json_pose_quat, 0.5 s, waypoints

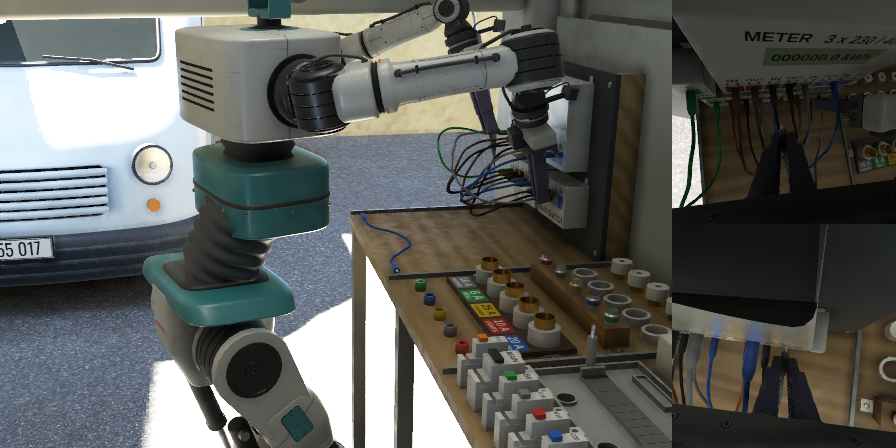R 586 -134 114, 33 12 -94, -32 -92 -23, 10. L 572 19 226, 16 -35 -92, -32 -90 29, 10. Base. Camera -511 -1349 540, 44 85 -29, 88 -47 -1
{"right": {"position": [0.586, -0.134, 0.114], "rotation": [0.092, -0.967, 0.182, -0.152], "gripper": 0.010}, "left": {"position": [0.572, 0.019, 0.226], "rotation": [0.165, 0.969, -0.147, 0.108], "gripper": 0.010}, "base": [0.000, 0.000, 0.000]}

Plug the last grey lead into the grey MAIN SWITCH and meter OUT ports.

{"right": {"position": [0.605, -0.140, 0.114], "rotation": [0.093, -0.966, 0.185, -0.155], "gripper": 0.000}, "left": {"gripper": 0.000}}
